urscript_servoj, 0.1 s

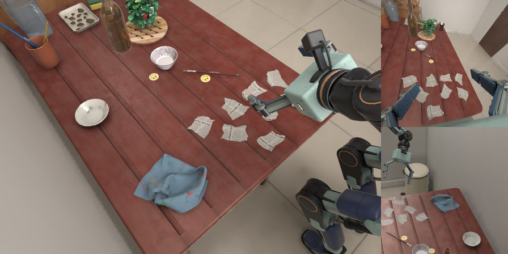R joints -49 18 16 120 -66 66 -80, 407 265 220, 71 -33 -62, -5 -90 42, 138. Torso joints 251. Camera 221 645 636, 43 -31 -85, -64 -77 -4
servoj([-0.8557, 0.3120, 0.2864, 2.1028, -1.1560, 1.1475, -1.4045])
rq_move(0)
set_torso([0.251])

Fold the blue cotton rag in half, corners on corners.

servoj([-0.7227, 0.4165, 0.4325, 2.1084, -1.3559, 1.0780, -1.4765])
